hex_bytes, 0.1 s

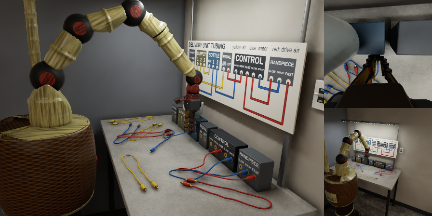R 150 450 1263, -3 99 10, 34 10 -94, 13. Base. Camera 516, 0 26 97, 100 -2 0

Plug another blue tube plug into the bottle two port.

8327FF801800800800FF8800800800
